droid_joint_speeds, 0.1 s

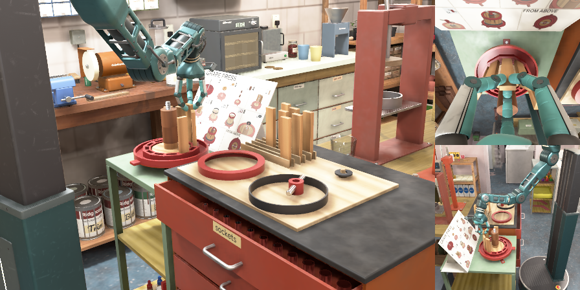R joints -16 39 69 20 -76 152, 594 190 102, -7 0 -100, -69 -72 5, 11, tips 0 -11 150, 10 6 150, -15 9 153. Torso joints 834. Base. Camera -541 -871 481, 73 61 -32, 63 -77 -4

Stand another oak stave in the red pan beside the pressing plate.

[0.00, 0.01, -0.10, 0.01, 0.09, -0.04, 1.00, 0.000, 0.000, 0.000, 0.000, 0.000, 0.000, 0.000, 0.000, 0.000, 0.000, 0.000, 0.000, 0.00]
